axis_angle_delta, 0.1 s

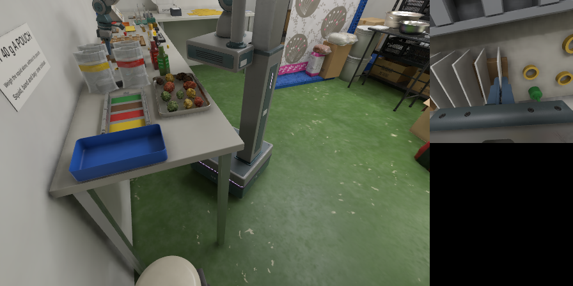R 663 364 878, 10 14 -99, -81 59 0, 2. Base. Camera -574 931 1236, 46 -59 -66, -78 -62 0

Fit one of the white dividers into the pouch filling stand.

position: -0.1 0.0 4.4; rotation: 0.76 -0.65 0.01 0.1; gripper: 0.0
base: 0.0 0.0 0.0
